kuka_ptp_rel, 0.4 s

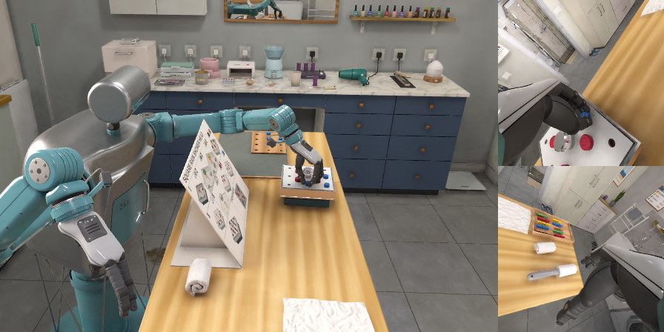R joints 145 84 -82 95 -106 105 -148, 465 -553 1073, 0 0 -100, 87 -50 0, 96, tips 15 -12 123, 21 106 124, 4 106 125. L joints 105 37 -68 81 64 -78 34, 701 213 920, 0 0 -100, -99 13 0, 8, tips 17 -35 124, 24 -57 125, 6 -59 125. Torso joints 134. Base. Camera 836 -1047 1588, -23 87 -44, 97 26 1

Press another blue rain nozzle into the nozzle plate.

R: PTP_REL {A1 -0.23, A2 0.14, A3 -0.19, A4 0.18, A5 0.01, A6 -0.28, A7 0.12}
L: PTP_REL {A1 1.58, A2 -0.37, A3 -0.59, A4 -0.96, A5 1.12, A6 -0.49, A7 -0.38}
L: GRIP(0.0)
L: SET_thumb({thumb_x -0.1, thumb_y 1.9, thumb_z 1.0})
L: SET_middle({middle_x 0.1, middle_y -1.0, middle_z -0.5})
SET_torso({t1 1.6})
